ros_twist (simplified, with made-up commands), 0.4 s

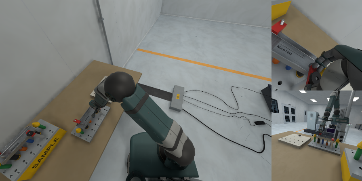R 374 495 147, 0 1 -100, 56 83 1, 41, tips 15 19 124, 24 75 125, 7 75 125. Base. Head 0 54. Camera 14 173 898, 59 0 -81, 0 -100 0

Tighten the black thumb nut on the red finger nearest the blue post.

twist: {linear: {x: -0.043, y: -0.016, z: 0.003}, angular: {x: -0.01, y: 0.00, z: 0.05}}
gripper: {position: 0.041}
thumb: {thumb_x: 0.000, thumb_y: 0.000, thumb_z: 0.000}
index: {index_x: 0.000, index_y: 0.000, index_z: 0.000}
middle: {middle_x: 0.000, middle_y: 0.000, middle_z: 0.000}
cmd_vel: {linear: {x: 0.000, y: 0.000}, angular: {z: 0.000}}
head: {pan: 0.00, tilt: 0.00}
